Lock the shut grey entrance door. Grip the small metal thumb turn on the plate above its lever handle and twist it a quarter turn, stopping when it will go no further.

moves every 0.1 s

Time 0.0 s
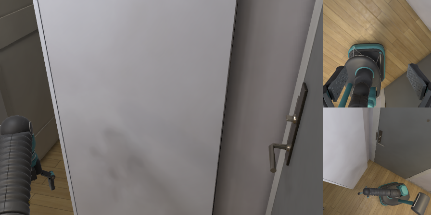C531 R405683426500600500585500553096e427657338

hold
R500497500
R500491500e500491500
R500483500e500482499
R500476500e500477500
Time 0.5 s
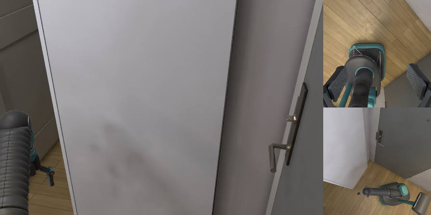C531 R405677426500600500585500553096e427654338

R500472500e499478502
R500474500e500478502
R500478500e500478500
R500480500e500478500
R500479500e500478500
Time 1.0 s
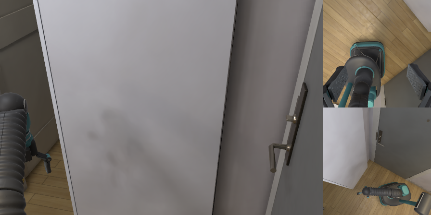C531 R405665426500600500585500553096e427642339

R500482500e500478499
R500488500e501481497
hold
hold
hold
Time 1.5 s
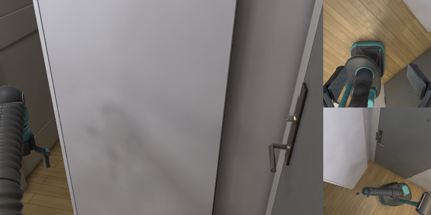C531 R405661426500600500585500553096e427635338

hold
R500500500
R501500500500500500491
R507498501502502499500
R516496503504503497483
R530493507506506493500
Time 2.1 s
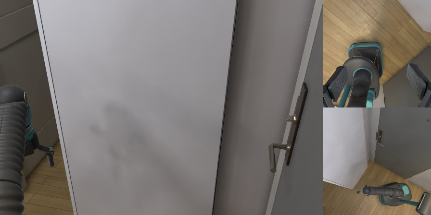C531 R410660427503600504587495550092e428635337

R543490510509509490474
R556487512511512487500
R563485513512513485492
R567484514511513484500
R568484513510513483490
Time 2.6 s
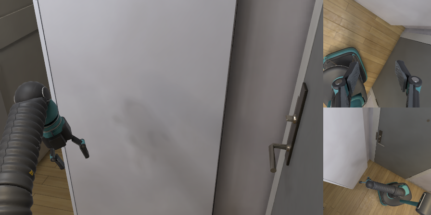C531 R440653433529594518590467527060e430635334

R569484513509513482500
R569484513508513481490
R569484512507512480500
R569484512506511480491
R569483511504511480500
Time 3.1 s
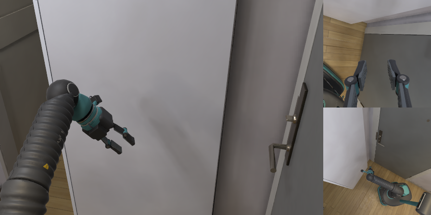C531 R476644439561577519578438503036e433635338

R570484511503511480500
R569485510502510479500
R569485510501509479500
R569485510500509480500
R569485509499509480500
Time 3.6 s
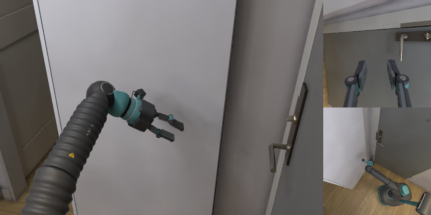C531 R512637444585552507552415491036e438638351

R569485508498508480500
R569486507497507480500
R569487506496507480500
R568488505495507480500
R564489503495506481500
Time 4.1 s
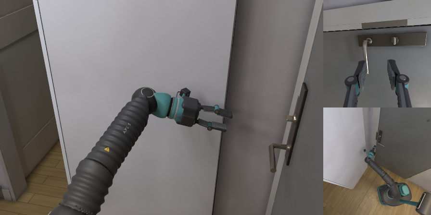C531 R548630446597521492520402493036e451646366

R560491501495506483500
R551493499496505486500
R543496499496504488500
R529496498497502491500
R519499499497501494500
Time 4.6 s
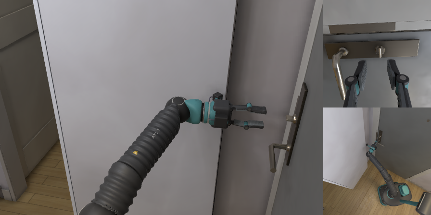C531 R570627446599500484500400500036e464655376

R508498499
R503500500
hold
hold
hold
R505499499500501500497
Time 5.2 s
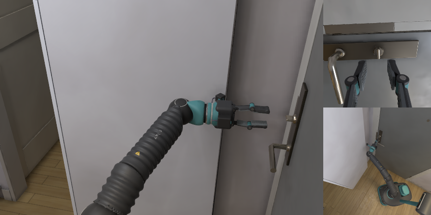C531 R572627445599498484498400501036e465656376

R511499498500501500494
R517499497500501500500
R519498496500501500491
R521499497
R521499497
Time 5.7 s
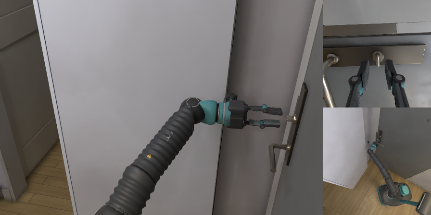C531 R581626444598499482499400501027e471661380

R518499496
R513499497500500499497
R509499498
R506500500500500500476
hold
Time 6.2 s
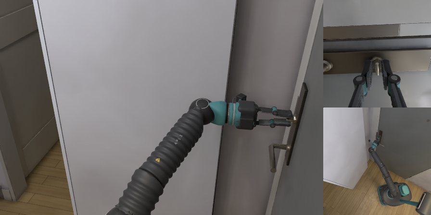C531 R587626443598499482499400501008e477666382

R501500500
hold
R500500500501501500500
R500500500506500499500
R500500500512500498500
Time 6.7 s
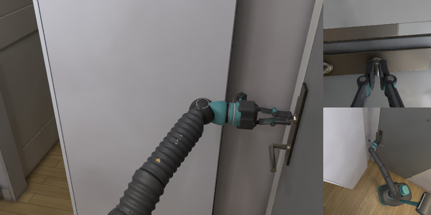C531 R587626443598498482497400495007e477667383

R500500500521500496500
R500500500529500494500
R500501500536500493500
R500501500539500492500
R500501500540499492500
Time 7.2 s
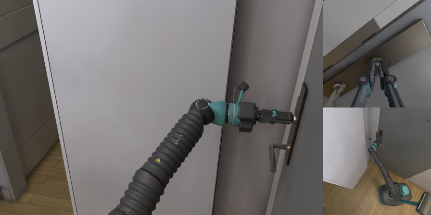C531 R587626443598496480485420441007e477667383

R500501500540499492500
R500501500538499492500
R500501500536499493500
R500501500532499494500
R500501500527499494500
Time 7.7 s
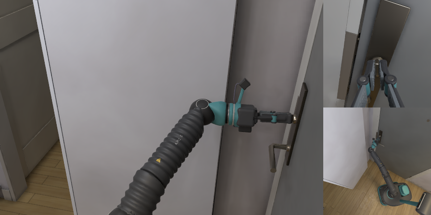C531 R587626443598495479479474406007e478668384

R500501500522499495500
R500501500517499497500
R500501500512499498500
R500501500509499498500
R500501500507499499500
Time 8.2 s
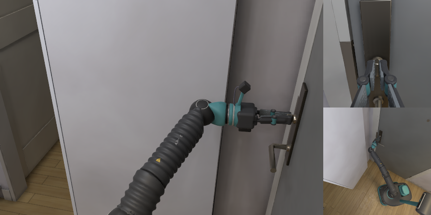C531 R587626443598495479479499402007e477668384

R500501500505499499500
hold
hold
R500501500503500500500
hold
hold
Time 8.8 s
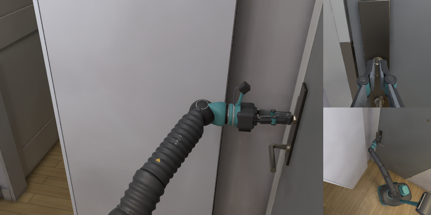C531 R587626443598495479479501402007e477667384

hold
R500500500500500500500
hold
hold
hold
R500500500500500500500
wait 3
R500500500500500500522
hold
hold
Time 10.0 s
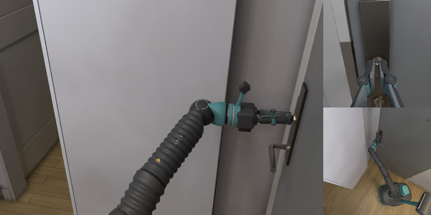C531 R587626443598495479479500402007e477668384

hold
hold
hold
R498499500501500500510
R494500501502500500500
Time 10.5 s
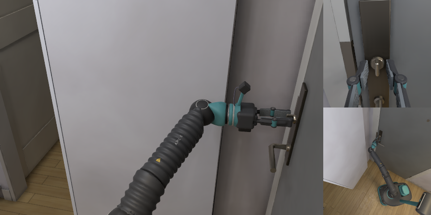C531 R587626443598495479479500402037e477668384

R487501503503499500521
R478501505
R469500506501500500540
R461501508
R457501509500500500530
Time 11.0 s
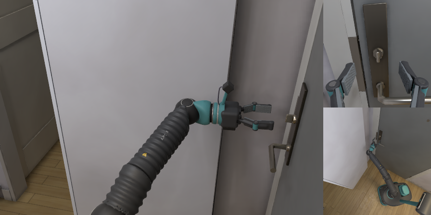C531 R574626446598495479480503402082e468660380

R456501509
R460501509
R467500507
R476501505
R485500503
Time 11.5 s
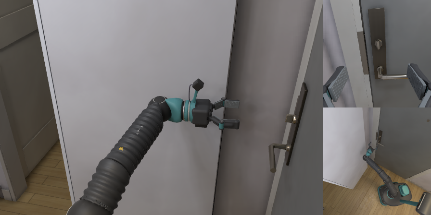C531 R555627450598495480480503402096e458654377

R491500501
hold
hold
hold
hold
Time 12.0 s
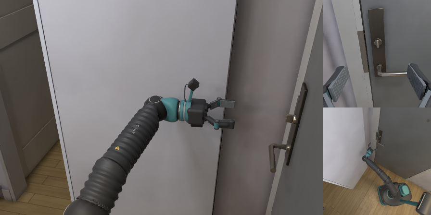C531 R553627450598495480480503402096e457653377

hold
hold
hold
hold
hold
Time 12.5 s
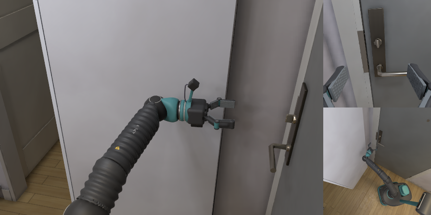C531 R553627450598495480480503402096e457653377

done
